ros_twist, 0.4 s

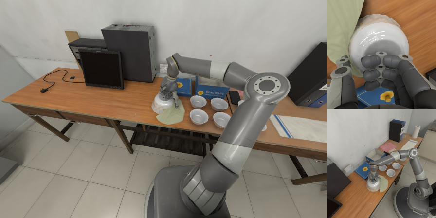R 619 72 820, 13 13 -98, 69 70 19, 49, tips 0 -97 174, 30 -24 122, 0 -24 122, -30 -23 122. Base. Head -5 48. Camera 16 148 1362, 67 -6 -74, -9 -100 0

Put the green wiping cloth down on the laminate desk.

twist: {linear: {x: -0.019, y: 0.004, z: 0.004}, angular: {x: 0.00, y: -0.01, z: -1.23}}
gripper: {position: 0.039}
thumb: {thumb_x: 0.000, thumb_y: 0.000, thumb_z: 0.000}
index: {index_x: 0.000, index_y: -0.008, index_z: -0.017}
middle: {middle_x: 0.000, middle_y: -0.009, middle_z: -0.018}
ring: {ring_x: 0.000, ring_y: -0.008, ring_z: -0.015}
cmd_vel: {linear: {x: 0.001, y: 0.000}, angular: {z: 0.002}}
head: {pan: 0.00, tilt: 0.00}
